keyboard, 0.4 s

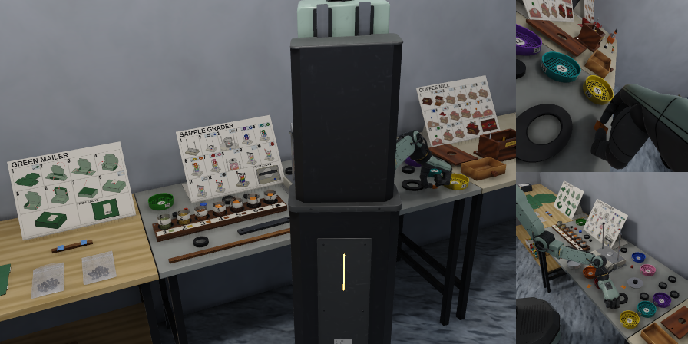R 645 929 1738, 3 100 1, 98 -3 20, 5, tips 23 37 129, 24 70 131, 8 53 84, -14 49 74. Base. Camera 957, -3 42 91, 100 6 0

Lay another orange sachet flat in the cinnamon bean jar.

> a60 r39 s9 q15 x2 middle 0 0 1 ring 0 0 1
